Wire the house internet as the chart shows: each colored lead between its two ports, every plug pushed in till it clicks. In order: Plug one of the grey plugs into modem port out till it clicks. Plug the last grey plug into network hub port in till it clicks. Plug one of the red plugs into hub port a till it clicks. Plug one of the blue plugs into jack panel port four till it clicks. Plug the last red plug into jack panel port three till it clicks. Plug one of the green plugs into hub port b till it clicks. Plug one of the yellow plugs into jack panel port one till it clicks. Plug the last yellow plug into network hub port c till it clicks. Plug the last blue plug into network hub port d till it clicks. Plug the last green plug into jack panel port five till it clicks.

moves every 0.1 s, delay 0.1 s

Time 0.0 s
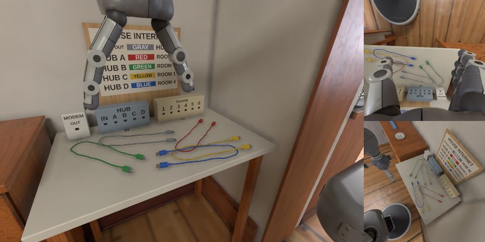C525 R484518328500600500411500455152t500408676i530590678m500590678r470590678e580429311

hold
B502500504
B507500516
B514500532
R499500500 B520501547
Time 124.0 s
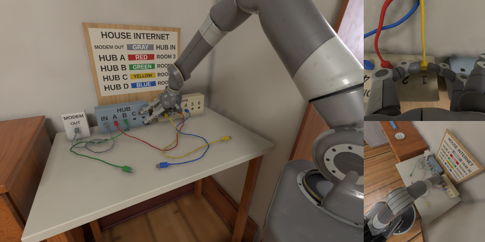C525 R480587459473587541413497451016t500479657i530625657m500518660r470627655e548470367

R503501491500500501500
R504502488500499501500t500499500m500503500r500499500
R504502489501497500500
R503501493
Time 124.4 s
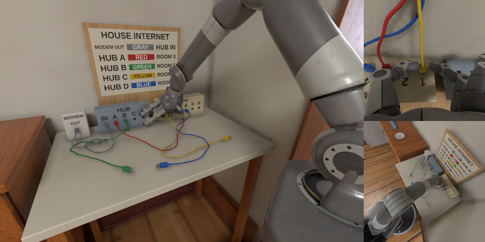C525 R481588455471586541415496448022t500476657i530625657m500521660r470623659e550468365

Rt500500501r500502498
Rr500503497
Rr500503497
Rt500505500m500496500r500504496
Rm500495500
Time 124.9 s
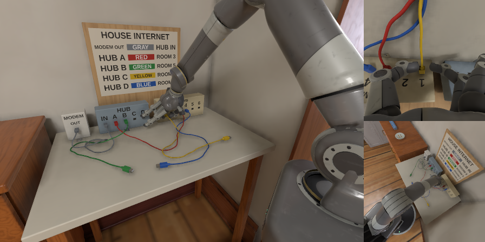C525 R481588454471586541415497448021t500477658i530625657m500521660r470620661e550468365

Rt500505500m500495500
Rt500503500m500495500
Rt500503500m500495500
Rt500503500m500495500
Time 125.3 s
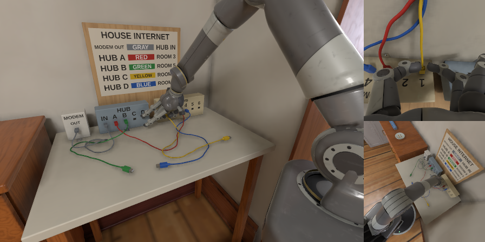C525 R482588454471587541415497448010t500482658i530625657m500515660r470620661e550468365

Rt500504500m500495500
Rt500504500m500495500
Rt500504500m500495500
Rt500500499m500499499
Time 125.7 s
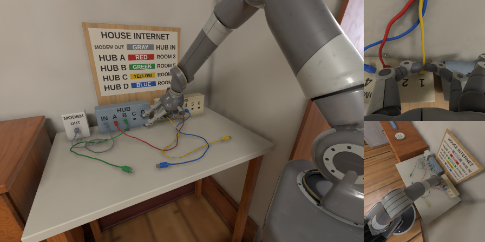C525 R482588454471587541415497448002t500485658i530625657m500510661r470620661e550468365

Rt500507495i500498502m500488492r500503497
Rt500514491i500494505m500478485r500499500
Rt500519488i500492507m500472479r500496503
R499500500i500493506m500472479r500495504
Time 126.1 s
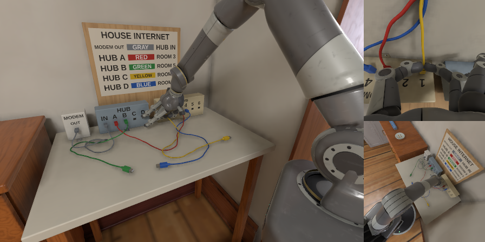C525 R482588454471587541415497448000t500486658i530620661m500509660r470614666e550468365

Ri500492506m500472479r500496503
Ri500491506m500472479r500497502
Rt500518488i500493505
R498499503i500492505r500498501
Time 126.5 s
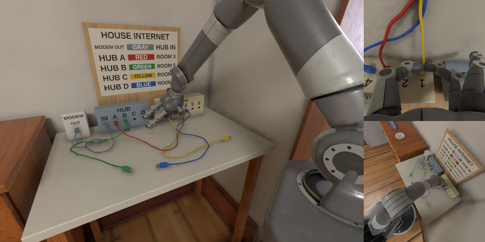C525 R482589454472587541415497448000t500486658i530610668m500508660r470609669e550468365

R497499506t500519487i500492505r500497502
R496499509i500495503r500496502
R495498511t500517489i500496502m500475482
R495498513t500514491i500499500m500478485
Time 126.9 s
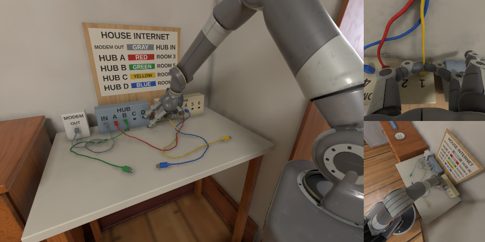C525 R481589456472587540415496448000t500487658i530603673m500508660r470605672e549469367

R496498515t500513492m500480487r500498501
R495498517
R494498519
R494498519t500514492i500499500m500477486
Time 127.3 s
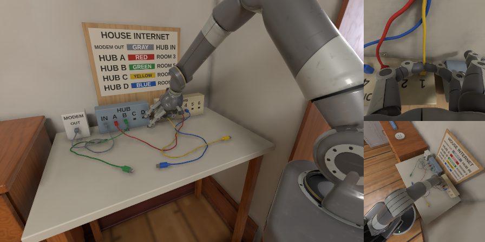C525 R481589457472587540415496448000t500487657i530602673m500509659r470603673e549470368

hold
hold
R496497511501501501500t500512494i500502499m500479489r500501499
R497496504t500501498i500511494m500493496r500510494
R499496501t500489500i500519487m500510500r500519487
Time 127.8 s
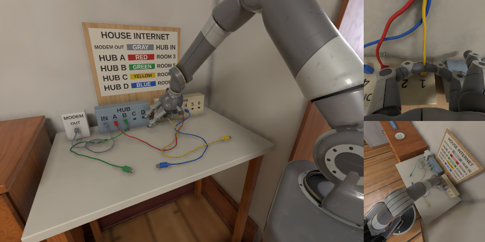C525 R481589456472587541414496449000t500487657i530603672m500509659r470604672e549469367

R501495498t500485501i500518487m500517501r500519486
R503491495t500485502i500513490m500518502r500510492
R505487491500501500500t500491501m500510501r500505495
R509484488500504500500t500497500m500503500
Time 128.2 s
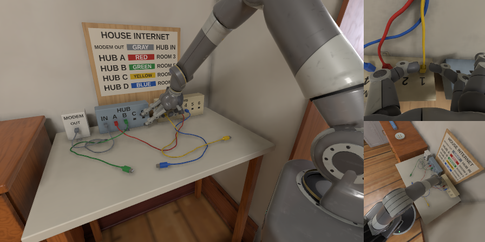C525 R481586455471586541414496449029t500473658i530623658m500525660r470623659e551466364

R513483485499507500500r500502498
R523485480499514500500r500503497
R532488477500521500500r500503497
R536492477500524500500r500505496
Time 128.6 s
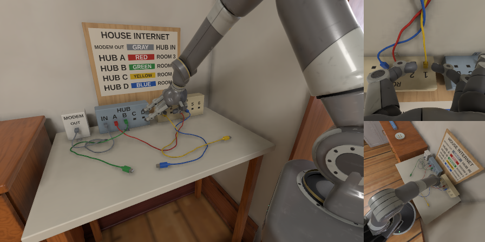C525 R490579447478586545407495464031t500472658i530625657m500526660r470621661e551459350

R539497479499525500500r500503497e495490468
R542500480500527500500r500505496e496492472
R543502480500528500500r500504496e495494473
R543502479500528500500
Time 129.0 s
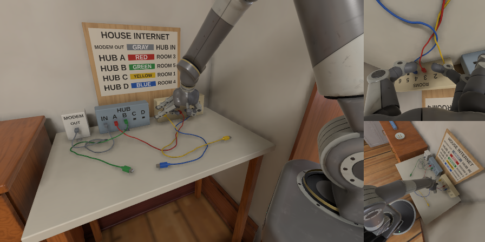C525 R505578439493586550400494497031t500472658i530625657m500526660r470621660e550456339

R544502480500528499500r500504496
R545503480500528499500
R544503480500529500500r500505496
R544503480500529500500
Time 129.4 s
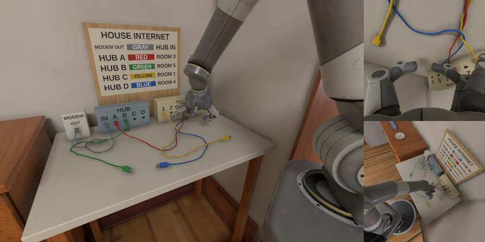C525 R525579430513587548408492538031t500472658i530625657m500526660r470622660e549454330

R544505480500528499500r500502498
R540508481500526499500
R535512483501524499500
R526516488501519499500
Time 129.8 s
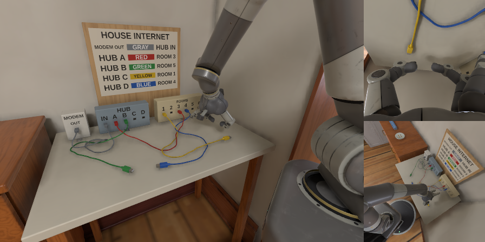C525 R546582420532587538435491575031t500472658i530625657m500526660r470625657e548454327

R515518494500512500500
R507513498499506500500
R503505499
hold
